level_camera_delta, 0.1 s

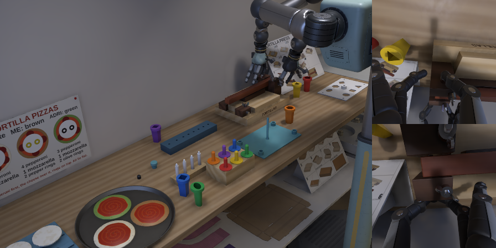R 343 829 2044, -1 100 2, -74 1 -67, 10, tips 0 -15 144, 23 87 141, 0 13 146, -23 89 140. L 457 828 1951, -20 95 23, -75 0 -66, 28, tips 0 24 145, 23 -103 129, 0 -22 147, -23 -102 129. Base. Camera 949, -4 47 88, 100 8 0

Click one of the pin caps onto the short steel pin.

R501500498500500500490t500503499i500501499m500494498r500500500 L499500501500500500500t500500500i500500500m500501500r500500500 B500500500
